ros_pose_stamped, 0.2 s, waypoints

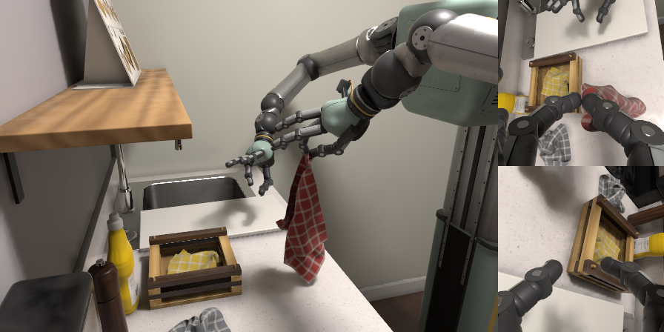R 523 -153 1074, 35 74 -57, 65 24 72, 35, tips 0 -27 145, 23 101 130, 0 26 147, -23 103 129. L 473 89 1245, 33 -63 -70, -88 6 -47, 0, tips 0 10 145, 23 -78 145, 0 -6 146, -23 -79 145. Base. Camera 774 753 1465, -23 -91 -33, -97 25 -1
right_pose: {position: {x: 0.5233, y: -0.1528, z: 1.0736}, orientation: {x: -0.406, y: -0.787, z: -0.465, w: 0.015}}
right_gripper: {position: 0.0353}
right_thumb: {thumb_x: 0.0000, thumb_y: -0.0270, thumb_z: 0.1448}
right_index: {index_x: 0.0230, index_y: 0.1012, index_z: 0.1305}
right_middle: {middle_x: 0.0000, middle_y: 0.0260, middle_z: 0.1465}
right_ring: {ring_x: -0.0230, ring_y: 0.1030, ring_z: 0.1287}
left_pose: {position: {x: 0.4727, y: 0.0890, z: 1.2452}, orientation: {x: 0.569, y: -0.725, z: 0.380, w: 0.073}}
left_gripper: {position: 0.0000}
left_thumb: {thumb_x: 0.0000, thumb_y: 0.0104, thumb_z: 0.1446}
left_index: {index_x: 0.0230, index_y: -0.0775, index_z: 0.1448}
left_middle: {middle_x: 0.0000, middle_y: -0.0064, middle_z: 0.1464}
left_ring: {ring_x: -0.0230, ring_y: -0.0795, ring_z: 0.1448}
base: {forward: 0.0000, left: 0.0000, turn_left: 0.000}

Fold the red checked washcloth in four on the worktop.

right_pose: {position: {x: 0.5233, y: -0.1529, z: 1.0735}, orientation: {x: -0.406, y: -0.787, z: -0.465, w: 0.015}}
right_gripper: {position: 0.0356}
right_thumb: {thumb_x: 0.0000, thumb_y: -0.0274, thumb_z: 0.1449}
right_index: {index_x: 0.0230, index_y: 0.1032, index_z: 0.1292}
right_middle: {middle_x: 0.0000, middle_y: 0.0257, middle_z: 0.1466}
right_ring: {ring_x: -0.0230, ring_y: 0.1026, ring_z: 0.1281}
left_thumb: {thumb_x: 0.0000, thumb_y: -0.0167, thumb_z: 0.1289}
left_middle: {middle_x: 0.0000, middle_y: 0.0331, middle_z: 0.1178}
left_ring: {ring_x: -0.0230, ring_y: -0.0799, ring_z: 0.1445}
